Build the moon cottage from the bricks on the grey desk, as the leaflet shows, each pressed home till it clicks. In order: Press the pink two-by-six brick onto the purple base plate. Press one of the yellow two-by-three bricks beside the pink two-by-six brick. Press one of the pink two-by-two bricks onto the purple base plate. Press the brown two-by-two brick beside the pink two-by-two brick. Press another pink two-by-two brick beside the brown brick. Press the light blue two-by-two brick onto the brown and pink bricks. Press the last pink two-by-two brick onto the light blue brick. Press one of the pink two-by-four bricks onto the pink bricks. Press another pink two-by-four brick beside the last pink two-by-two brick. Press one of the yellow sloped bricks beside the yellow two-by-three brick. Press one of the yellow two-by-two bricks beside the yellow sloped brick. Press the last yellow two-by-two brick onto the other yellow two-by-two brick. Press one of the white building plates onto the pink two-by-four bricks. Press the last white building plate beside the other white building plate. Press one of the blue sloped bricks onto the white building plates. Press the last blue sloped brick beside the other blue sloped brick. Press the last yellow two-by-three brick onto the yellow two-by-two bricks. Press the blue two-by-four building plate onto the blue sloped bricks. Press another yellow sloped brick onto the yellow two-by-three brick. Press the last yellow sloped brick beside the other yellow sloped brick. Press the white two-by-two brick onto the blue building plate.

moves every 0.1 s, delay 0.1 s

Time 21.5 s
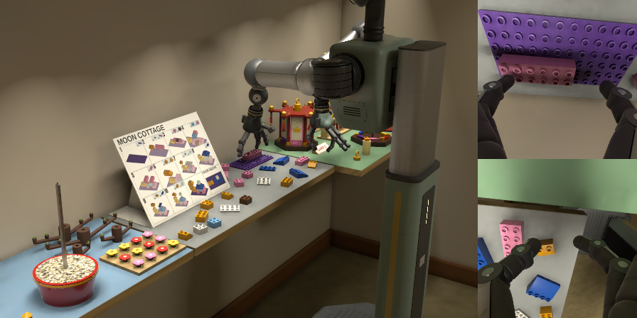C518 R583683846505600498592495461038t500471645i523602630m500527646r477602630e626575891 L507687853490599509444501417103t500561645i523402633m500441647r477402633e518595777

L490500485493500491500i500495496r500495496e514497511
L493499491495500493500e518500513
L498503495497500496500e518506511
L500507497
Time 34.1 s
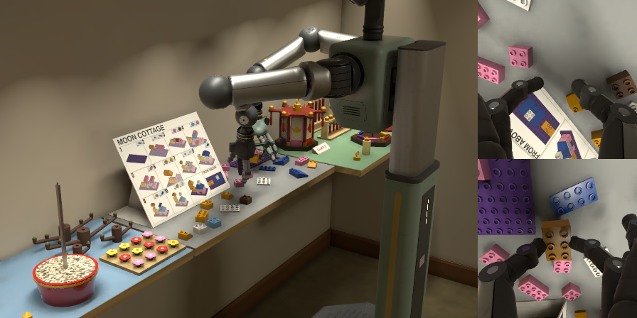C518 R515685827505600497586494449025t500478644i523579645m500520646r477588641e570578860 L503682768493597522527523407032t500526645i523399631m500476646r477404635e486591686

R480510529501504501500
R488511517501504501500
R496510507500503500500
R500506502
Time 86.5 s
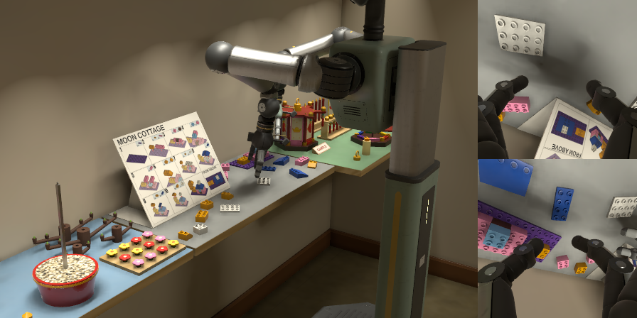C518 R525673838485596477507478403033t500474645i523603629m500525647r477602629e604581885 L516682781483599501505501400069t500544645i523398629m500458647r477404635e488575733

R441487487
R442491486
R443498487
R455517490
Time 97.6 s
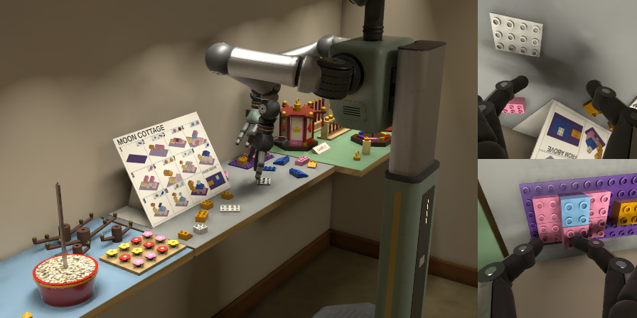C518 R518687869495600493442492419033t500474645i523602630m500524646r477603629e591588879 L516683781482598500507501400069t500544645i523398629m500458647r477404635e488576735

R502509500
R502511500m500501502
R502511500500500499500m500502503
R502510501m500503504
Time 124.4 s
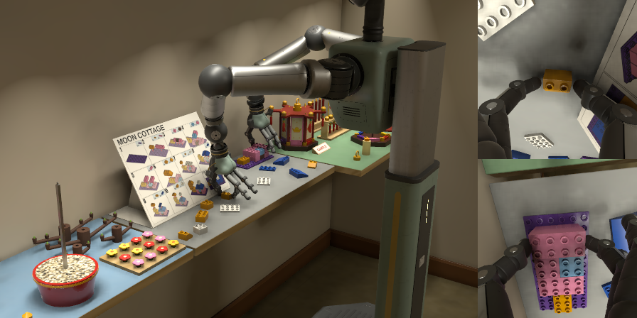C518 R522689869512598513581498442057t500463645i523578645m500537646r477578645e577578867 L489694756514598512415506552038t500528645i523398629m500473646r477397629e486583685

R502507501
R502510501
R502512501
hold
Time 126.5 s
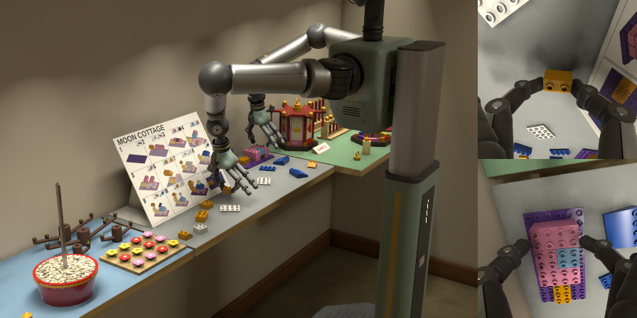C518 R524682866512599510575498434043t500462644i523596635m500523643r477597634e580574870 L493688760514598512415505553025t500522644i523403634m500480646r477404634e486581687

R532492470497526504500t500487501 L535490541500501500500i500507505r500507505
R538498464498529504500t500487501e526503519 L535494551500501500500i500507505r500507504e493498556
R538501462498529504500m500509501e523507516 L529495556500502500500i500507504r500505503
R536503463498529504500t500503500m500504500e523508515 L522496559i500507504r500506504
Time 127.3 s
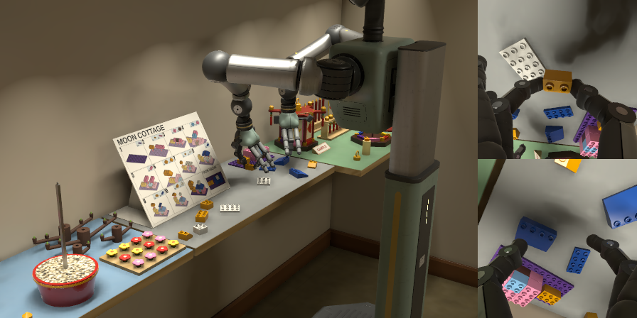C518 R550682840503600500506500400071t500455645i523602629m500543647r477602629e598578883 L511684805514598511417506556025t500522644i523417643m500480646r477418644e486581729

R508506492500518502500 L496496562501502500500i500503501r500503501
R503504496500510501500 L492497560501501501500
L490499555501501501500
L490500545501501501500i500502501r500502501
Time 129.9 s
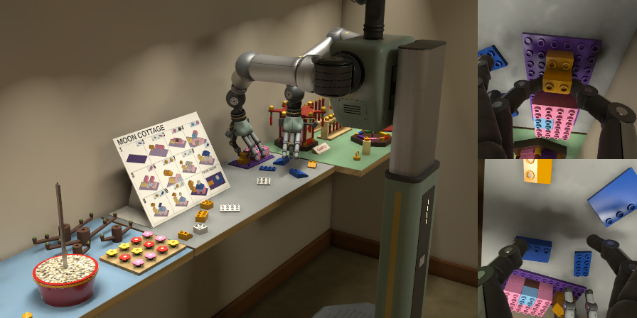C518 R553685837500600500484500401070t500455645i523603629m500543647r477602629e600581884 L505688846514599509419506558025t500521644i523423645m500479646r477422645e511588772

L501509498
hold
L501506498
L501502498
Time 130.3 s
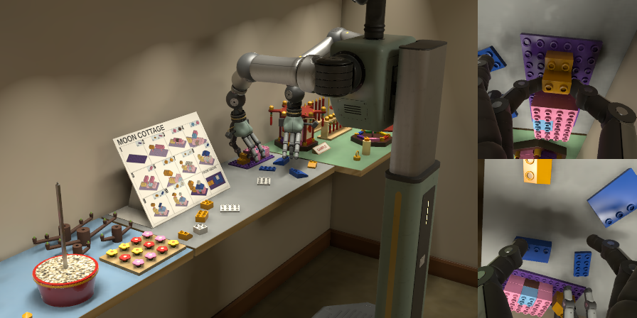C518 R553685837500600500484500401070t500455645i523603629m500543647r477602629e600581884 L505689846514598510419506558024t500521643i523423645m500479646r477422645e511589772

hold
hold
L501502498
hold
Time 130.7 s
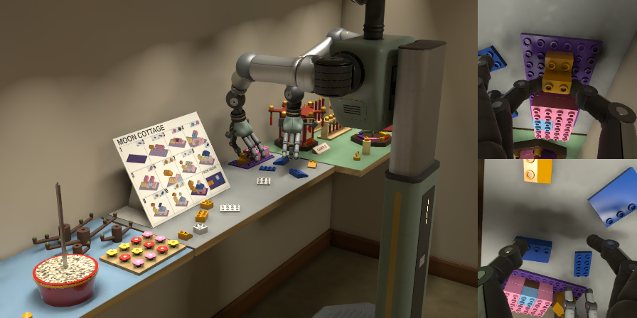C518 R553685837500600500484500401070t500455645i523603629m500543647r477602629e600581884 L505689846514599509419506558024t500521643i523423645m500479646r477422645e511589772

Rm500498500 Lt500476490m500538481
Rt500504500m500495500 L501501498t500492498m500514496
Rt500508500m500492500 L501500498t500501500m500500501
Rt500511500m500489500
Rt500511500m500488500 L501500498m500500499
Rt500511500m500495500 L501498498t500500499m500500499
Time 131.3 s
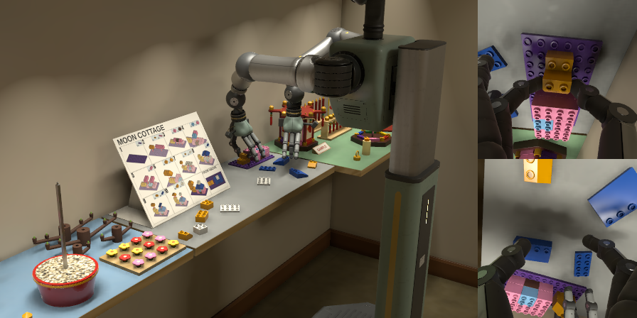C518 R553685837500600500484500401058t500460646i523603629m500536647r477602629e600581884 L505689846514599509419506558029t500523644i523423645m500477647r477422645e511589772

Rt500505499m500495499 L501495498t500502499m500498499
Rm500499499 L500491498t500503500m500498500
Rt500507498i500498502m500488497r500499501 L500487497500499500500t500503500m500498500
Rt500502500i500500501m500499500r500500499 L501482490499493500500t500501500
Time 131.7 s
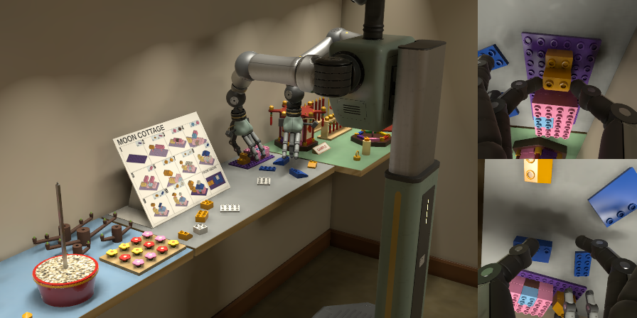C518 R553685837500600500484500401043t500469645i523603629m500529646r477602629e600581884 L505687846514599509419506558032t500525643i523423645m500475646r477422645e510587771

Rt500505499i500499501m500494499r500499500 L502479479499486501500t500501501i500490495r500490495
Rt500500501i500501499m500503502r500501499 L502485463498479501500t500502501i500486492m500499500r500485491
Rm500502501r500504496 L503491449497473501500i500483489m500499500r500481488
Rm500503501r500504496 L502496441497471501500t500502501i500487491
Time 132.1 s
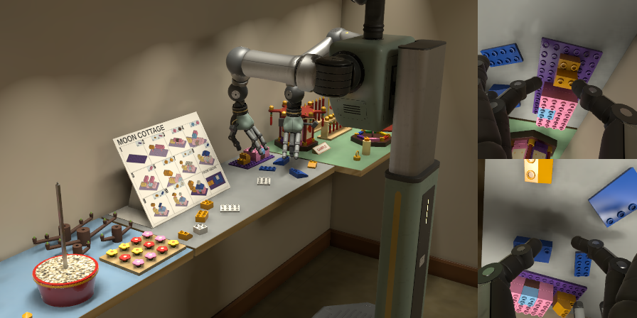C518 R553685837500600500484500401034t500473644i523601631m500524646r477599632e600581884 L505680838511599510409506542035t500526644i523416642m500474646r477416642e501583761

Rr500504496 L500500441497471500500i500489492m500499500r500490493e473503451
L498502440497471500500r500493494e478503451
R501498499 L497502440496470500500t500501500i500495496r500495496e483504452
R501494499 L494502440496470499500i500496497e486505451
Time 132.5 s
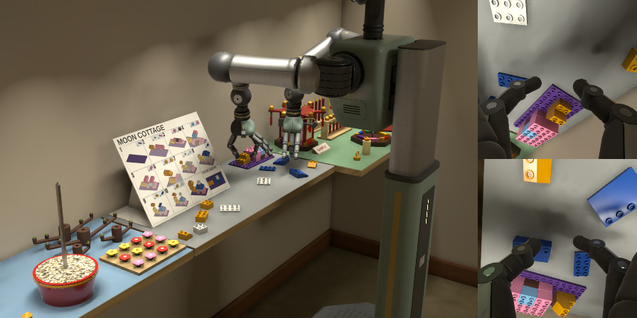C518 R553685837500600500484500401037t500472645i523601631m500526647r477600632e600581884 L505679813505599510400505498038t500528645i523401632m500473646r477401632e488583738

R499490499500500501500 L491501441497471499500e489504449
R488489500 L489501441497471499500
R475492501500500502500 L487501443497471499500
R460496502500500503500 L483502444497471498500
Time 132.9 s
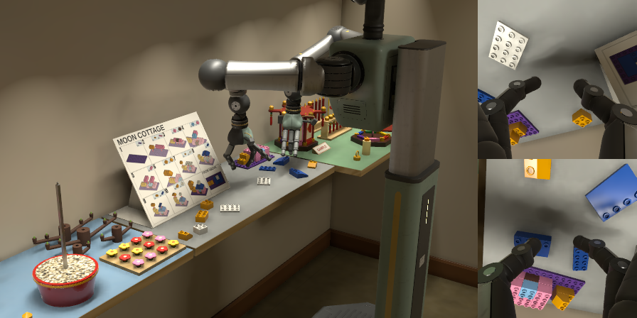C518 R551681837499600500484499401038t500472645i523601631m500527647r477600632e600579884 L501680787502600507411505455038t500529645i523397629m500473646r477398629e483585715

R449498503499500505500 L480502444497471498500
R445499503499500505500 L478502446497476498500e506499451
R444499504500500505500e471501481 L475501448498483499500e511497452
R445499503500500505500e470500479 L472501450499491499500e512499454
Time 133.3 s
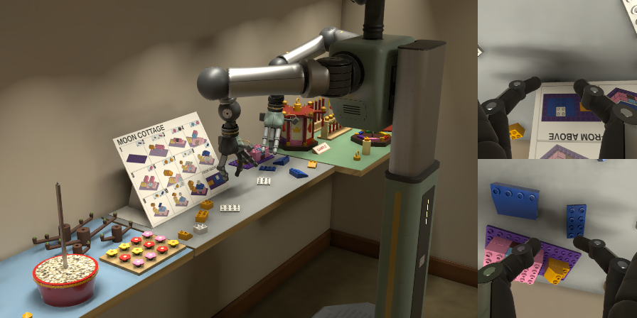C518 R530681838494600498484497401038t500472645i523601631m500527647r477600632e590580878 L492681762503600505437505422038t500529645i523397629m500473646r477398629e485586691

R448498503500500506500 L469501450e515500457
R458500502500500506500 L468502454e515499465
R468499503500500505500 L469501461
R479499503499500505500 L473500468
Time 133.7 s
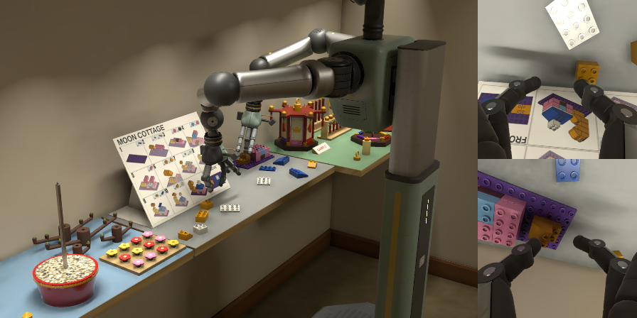C518 R507681839487599498484496401038t500472645i523601631m500527647r477600632e579581870 L479682741504600504444506417038t500529645i523397629m500473646r477398629e491586671

R488500502 L478500475
R496500501500500502500 L486499484500500501500
L492499490
R502499500 L497499495
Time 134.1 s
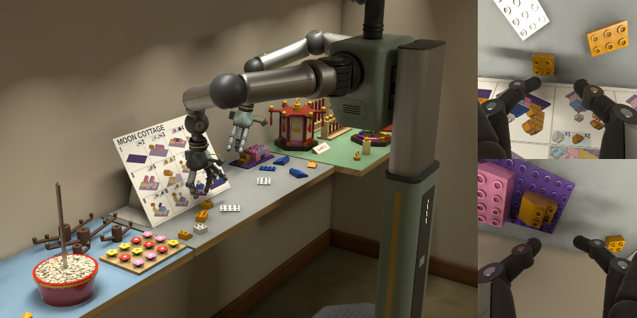C518 R500681840482598497484494401038t500472645i523601631m500527647r477600632e577582868 L469683729503600505444506418038t500529645i523397629m500473646r477398629e495586664

hold
hold
hold
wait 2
R502499501 L502499502
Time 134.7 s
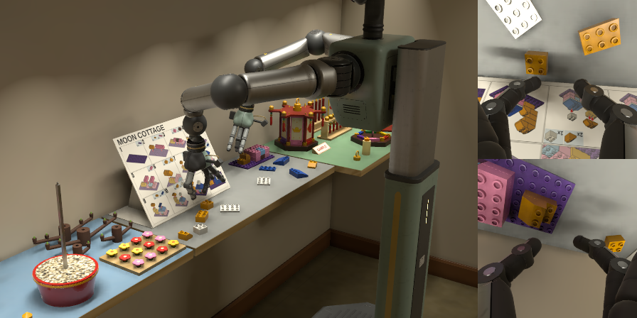C518 R500681840482598497484495401038t500472645i523601631m500527647r477600632e577582868 L468683728503600504444505418038t500529645i523397629m500473646r477398629e496586663

L502499503
L502499502
R502499500
hold
hold
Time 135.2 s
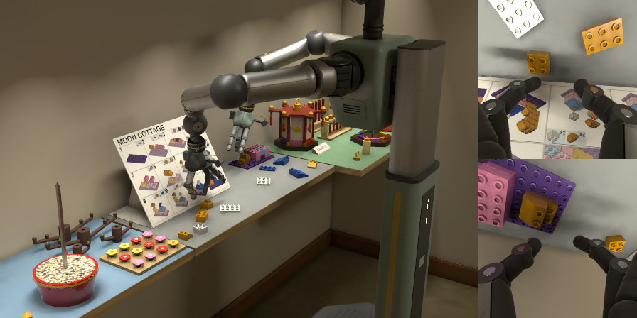C518 R500681840482598497484495401038t500472645i523601631m500527647r477600632e577581868 L468683728503600504444505418038t500529645i523397629m500473646r477398629e495586664

B500507500
B500520500
B500535500
B500542500
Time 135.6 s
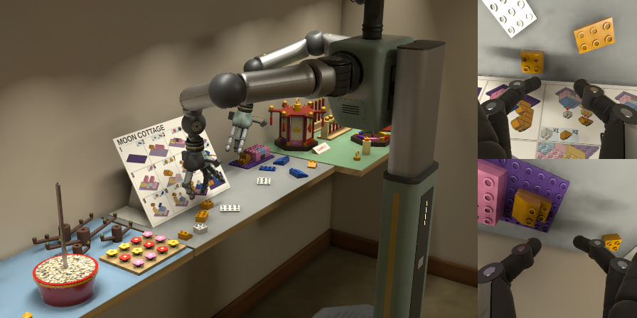C518 R498681836482598497484494401038t500472645i523601631m500527647r477600632e575581865 L466682725502600504444504418038t500529645i523397629m500473646r477398629e493586661

B500542501
B500535501
B500521500
hold
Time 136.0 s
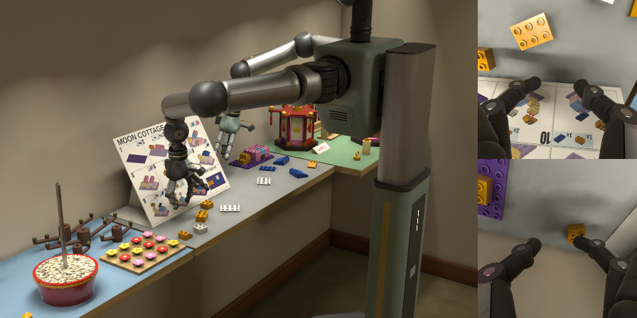C518 R486680820482598498485495401038t500472645i523601631m500527647r477600632e565581851 L454683708503600505444506417038t500529645i523397629m500473646r477398629e484586646

hold
hold
hold
hold
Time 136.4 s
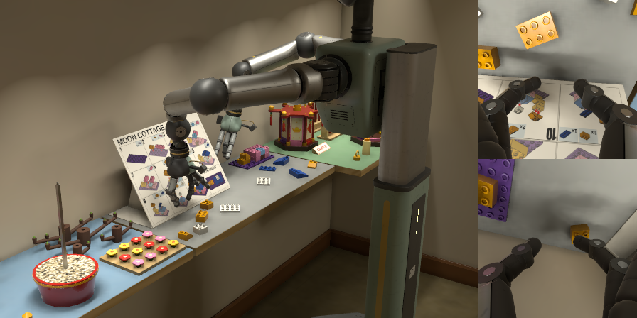C518 R488681823482598497484494401038t500472645i523601631m500527647r477600632e565581850 L456682711503600504443505418038t500529645i523397629m500473646r477398629e482586646

hold
hold
hold
hold
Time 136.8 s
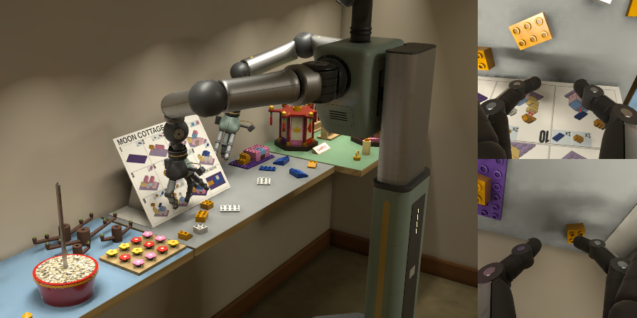C518 R487681821482598498485495401038t500472645i523601631m500527647r477600632e564581850 L455683709503600505444505417038t500529645i523397629m500473646r477398629e483586645

hold
R501494499
R499490500
R490493504
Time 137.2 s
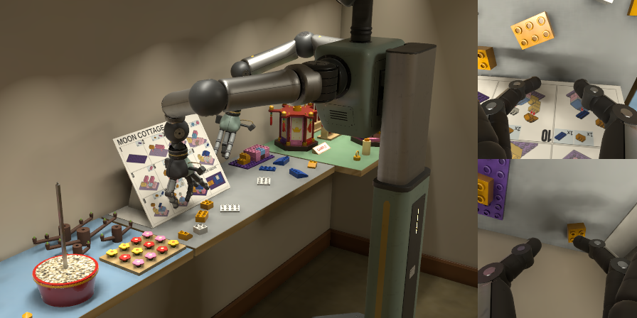C518 R487679821482598497485495401038t500472645i523601631m500527647r477600632e565581850 L455683710503600504444505418038t500529645i523397629m500473646r477398629e483586645

R481499505
R478507495
R480512484
R488516481
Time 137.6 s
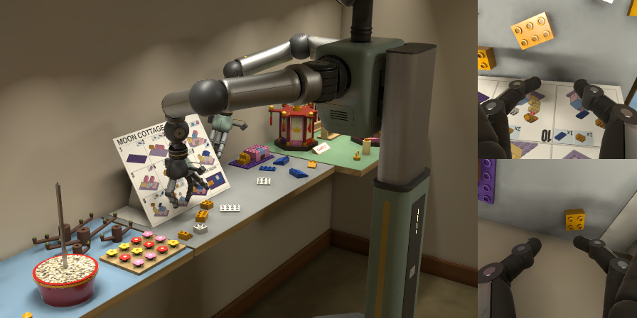C518 R479681820482598497485494401038t500472645i523601631m500527647r477600632e560582845 L455683710503600504444505417038t500529645i523397629m500473646r477398629e483586645

R496517484
R500515490
R501510497
R502505500
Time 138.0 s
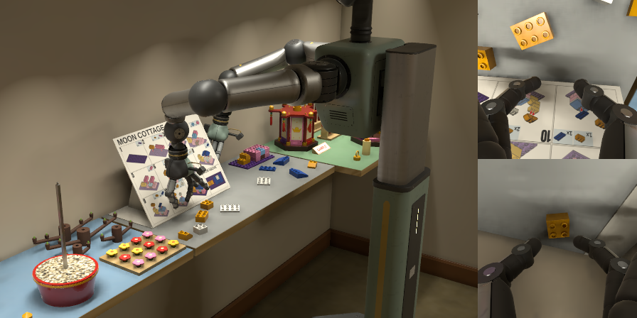C518 R476687814482598497484495401038t500472645i523601631m500527647r477600632e555587839 L455683710503600504444505417038t500529645i523397629m500473646r477398629e483586645

hold
R501499500
hold
hold
R503502499
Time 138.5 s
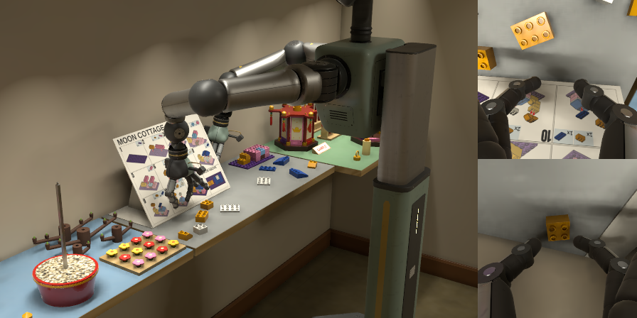C518 R476688814482598497485495401038t500472645i523601631m500527647r477600632e555588839 L455683710503600504444505418038t500529645i523397629m500473646r477398629e483586645

R504505498
R504506498
R503506498500501500500
R503510498
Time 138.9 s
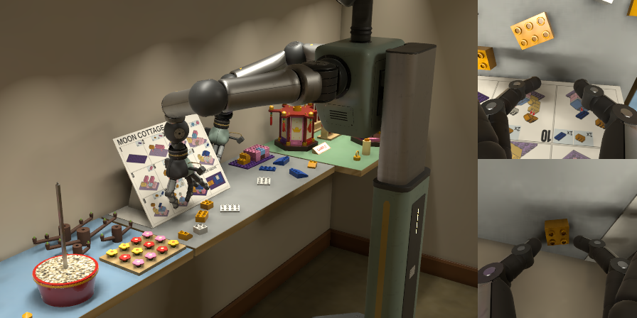C518 R477690813482598497484495401038t500472645i523601631m500527647r477600632e555589839 L455683710503600504444505417038t500529645i523397629m500473646r477398629e483586645

R502512499
R501511500
R501507501
R502503500
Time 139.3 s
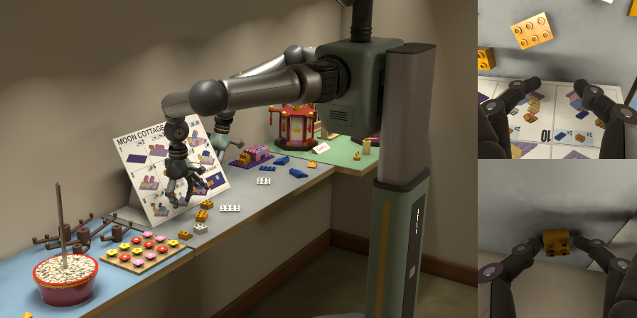C518 R477695813482598498484495401038t500472645i523601631m500527647r477600632e554592838 L455683710503600504444505417038t500529645i523397629m500473646r477398629e483586645

hold
R501499500
hold
Rt500503500i500502498m500498500r500503497
Rt500506500m500495500
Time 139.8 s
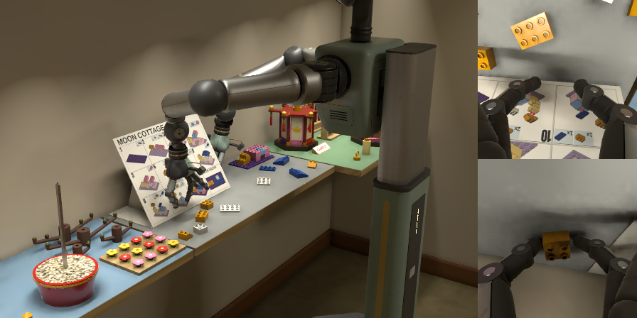C518 R477696813482598498484495401038t500472645i523601631m500527647r477600632e554593838 L455683710503600504444505417038t500529645i523397629m500473646r477398629e483586645

R502500501
Rt500506500m500495500r500503497
Rt500506500m500499500
R501499500t500512496i500501499m500481494r500502498
Rt500524489i500498501m500464482r500499501
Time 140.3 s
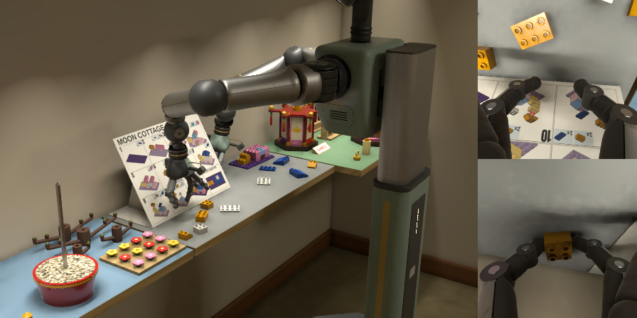C518 R478697813482598498484495402029t500477646i523600631m500524647r477599632e554593838 L455683710503600504444505417038t500529645i523397629m500473646r477398629e483586645

Rt500532482i500495504m500452469r500496503
Ri500494505r500494504
Rt500532483i500495504m500452469r500494504
Ri500497502r500493504
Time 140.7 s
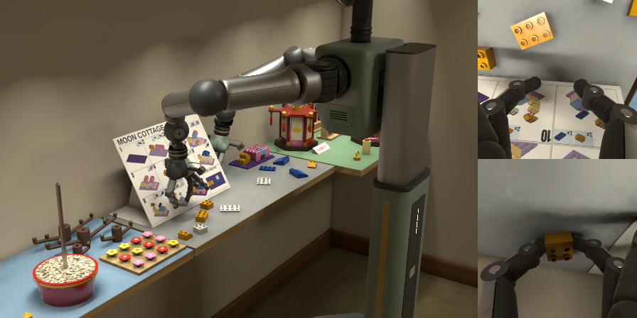C518 R477697813482598498484495401025t500480644i523593637m500522646r477594636e554593838 L455683710503600504444505417038t500529645i523397629m500473646r477398629e483586645

Rt500531484i500497502r500493504
Rr500493504
R502497500i500497502r500493504
R502494500500499500500r500493504
R501490501500493500500r500493504
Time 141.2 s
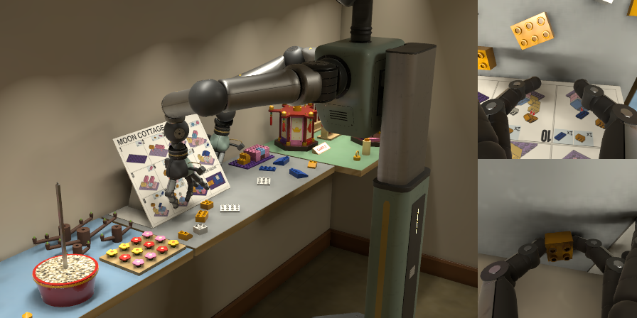C518 R478696813482598498484495401025t500480644i523590640m500522646r477585641e554593838 L455683710503600504444505417038t500529645i523397629m500473646r477398629e483586645

R502486501500486500500e501486501
R505482502500479500500
R509480504500474500500
R513480505500472500500
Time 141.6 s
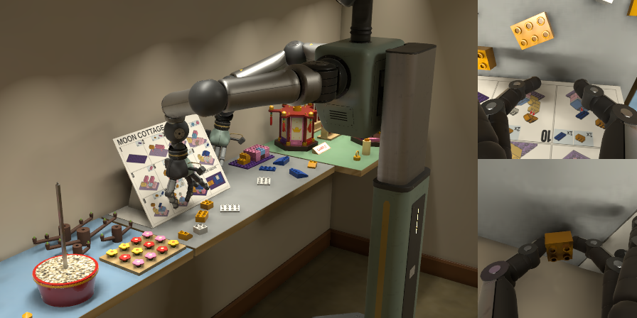C518 R478691813483598494504495400025t500480644i523587641m500522646r477579645e555587839 L455683710503600504444505417038t500529645i523397629m500473646r477398629e483586645

R515480507500471500500
R517484503500471500500
R519487499500471500500
R516490496500471500500
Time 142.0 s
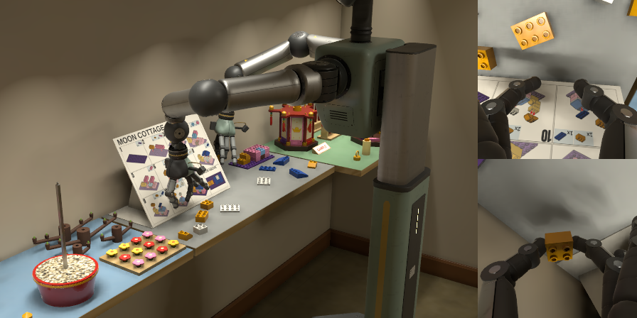C518 R484683815487598488545495411025t500480644i523587641m500522646r477578645e559579844 L455683710503600504444505418038t500529645i523397629m500473646r477398629e483586645

R512492497500472500500e499485497
R509494498500477499500
R506496499500483500500
R504498500500491500500
